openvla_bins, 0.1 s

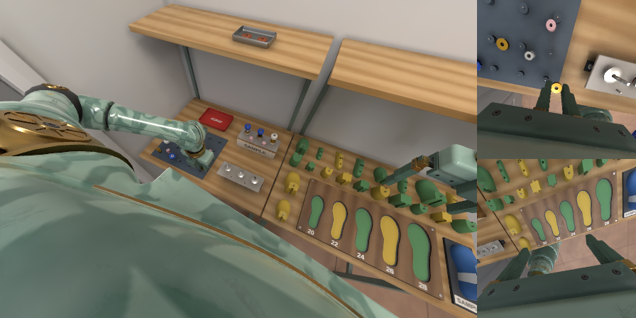R 402 75 349, 0 51 86, 84 46 -27, 110. L -146 33 658, 0 51 86, 90 38 -23, 20. Base. Head 32 59. Camera 631, 0 -51 -86

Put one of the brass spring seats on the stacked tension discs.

128 128 128 128 128 128 255 144 128 121 128 128 128 23 128 128 128 128 128
